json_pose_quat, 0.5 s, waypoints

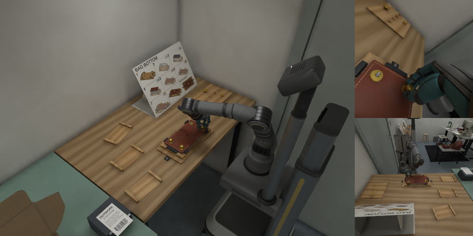R 358 100 57, 0 0 -100, -30 -95 0, 13, tips 13 26 105, 21 51 106, 5 51 105. Base. Camera -179 1008 1006, 46 -60 -65, -79 -62 1
{"arm": {"position": [0.358, 0.100, 0.057], "rotation": [0.000, 0.989, -0.151, -0.001], "gripper": 0.013, "thumb": [0.013, 0.026, 0.105], "index": [0.021, 0.051, 0.106], "middle": [0.005, 0.051, 0.105]}, "base": [0.000, 0.000, 0.000]}

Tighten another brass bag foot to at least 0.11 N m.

{"arm": {"position": [0.358, 0.099, 0.057], "rotation": [0.000, 0.982, 0.187, -0.001], "gripper": 0.020, "thumb": [0.013, 0.023, 0.105], "index": [0.021, 0.055, 0.106], "middle": [0.005, 0.055, 0.105]}}
